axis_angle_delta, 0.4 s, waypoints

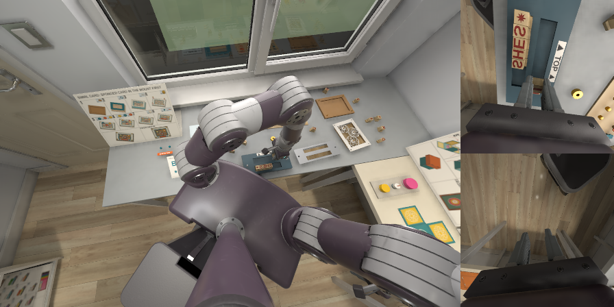R 58 -456 127, 0 0 -100, 50 87 0, 32. L 354 -35 51, -1 1 -100, 77 64 0, 21. Base. Camera -11 25 815, 31 18 -93, 50 -87 0

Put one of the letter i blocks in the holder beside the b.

right position: 0.0 0.1 0.0; rotation: 0.67 -0.55 0.50 0.2
left position: 0.1 0.0 -1.1; rotation: 0.09 0.62 0.78 0.1; gripper: 0.0
base: 0.0 0.0 0.0
